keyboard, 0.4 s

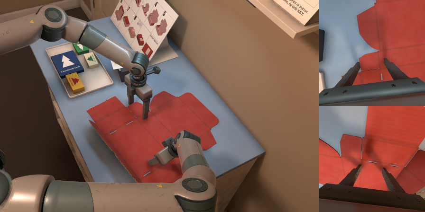R 96 1122 648, -27 91 32, -76 0 -65, 80. L 2 1126 882, 3 100 -4, 63 -5 -78, 92. Base. Camera 1900, 7 78 62, 100 -8 0

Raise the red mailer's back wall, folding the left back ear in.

L> d1 r12 s1 x2
